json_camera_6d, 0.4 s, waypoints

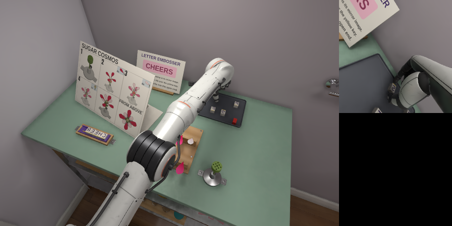R 235 -91 1000, 24 62 74, 9 -78 62, 19, tips 21 38 177, 21 96 178, 9 62 105, -14 57 94, -30 55 84. Base. Camera 1634, 0 -62 -78
{"arm": {"position": [0.235, -0.091, 1.000], "rotation": [-0.967, 0.083, 0.243, 0.089, -0.778, 0.622], "gripper": 0.019, "thumb": [0.021, 0.038, 0.177], "index": [0.021, 0.096, 0.178], "middle": [0.009, 0.062, 0.105], "ring": [-0.014, 0.057, 0.094], "little": [-0.030, 0.055, 0.084]}, "base": [0.000, 0.000, 0.000]}

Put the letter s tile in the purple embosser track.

{"arm": {"position": [0.236, -0.091, 1.000], "rotation": [-0.966, 0.083, 0.243, 0.089, -0.778, 0.622], "gripper": 0.000, "thumb": [0.021, 0.043, 0.176], "index": [0.022, 0.090, 0.177], "middle": [0.009, 0.062, 0.105], "ring": [-0.014, 0.058, 0.094], "little": [-0.030, 0.055, 0.084]}, "base": [0.000, 0.000, 0.000]}
